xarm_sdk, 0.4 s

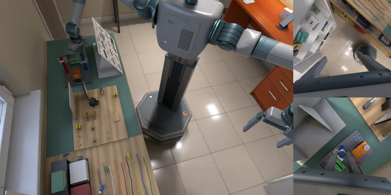R 263 -648 898, 1 0 -100, 100 -8 1, 37. L 433 532 1219, 0 0 -100, 0 -100 0, 128. Base. Camera 930 214 1928, -49 -23 -84, -48 87 5
right.set_servo_cartesian([263.3, -648.5, 897.9, 179.7, 0.0, 85.2])
right.set_gripper_position(243)
left.set_servo_cartesian([432.9, 531.6, 1218.6, 180.0, 0.1, 0.0])
left.set_gripper_position(850)
base.move(0.0, 0.0, 0.0)

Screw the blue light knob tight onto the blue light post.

right.set_servo_cartesian([263.4, -648.8, 898.0, 179.8, 0.0, 98.0])
left.set_servo_cartesian([432.9, 531.6, 1218.2, 180.0, 0.2, 0.0])
base.move(0.1, 0.1, 0.0)
